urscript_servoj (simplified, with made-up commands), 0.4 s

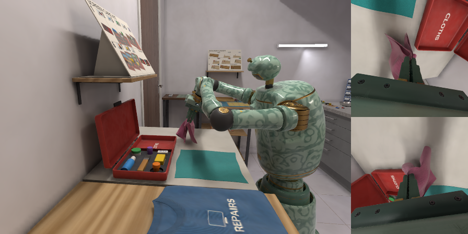R joints 124 28 -89 105 118 -99 17, 571 -63 145, 35 14 -93, -94 0 -35, 2. L joints 106 19 -68 103 116 -124 30, 563 22 147, 35 -15 -92, 93 -1 36, 3. Torso joints 155. Base. Camera 550 1071 427, 8 -97 -24, -100 -9 1
right: servoj([2.1600, 0.4962, -1.5511, 1.8359, 2.0533, -1.7287, 0.2994])
right: rq_move(251)
left: servoj([1.8570, 0.3301, -1.1804, 1.8060, 2.0328, -2.1601, 0.5303])
left: rq_move(247)
set_torso([0.155])
set_base([0.000, 0.000, 0.0000])

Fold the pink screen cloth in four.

right: servoj([2.1511, 0.5333, -1.5961, 2.0369, 2.0113, -1.6964, 0.4607])
right: rq_move(248)
left: servoj([1.8358, 0.3729, -1.2483, 1.9925, 2.0379, -2.1202, 0.6637])
left: rq_move(246)
set_base([0.000, 0.000, -0.0004])
